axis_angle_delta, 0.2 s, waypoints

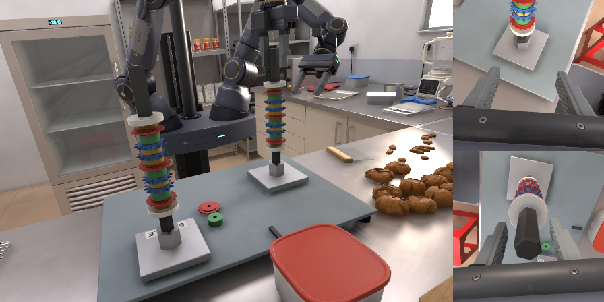R 469 115 1160, 0 0 -100, 96 26 0, 50. L 395 270 1059, 24 -67 -71, -94 -34 0, 67. Base. Camera 1092 -259 1213, -88 32 -36, 37 92 -8

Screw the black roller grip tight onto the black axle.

right position: 0.0 -0.1 0.8
left position: 0.0 0.0 0.0
base: 0.0 0.0 0.0
